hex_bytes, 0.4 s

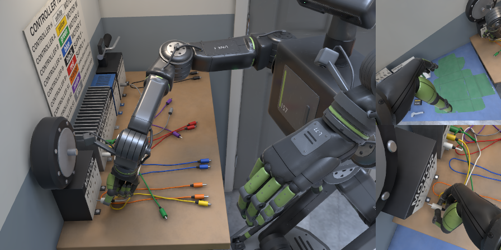R -229 729 581, -39 78 -49, 1 54 84, 1, tips 17 34 106, 19 56 108, 7 45 63, -10 43 56, -22 42 51. L 128 402 331, 0 100 0, 96 0 26, 96, tips 15 12 123, 21 -106 124, 4 -106 125, -13 -107 122, -28 -104 102. Base. Camera 1634, -1 63 78, 100 2 0

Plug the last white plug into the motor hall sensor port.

8707E98357FB7A281AFFF800800800800800800800800800800800800800800800800800800800800800000800800800800800800800800800800800800800800800800800800
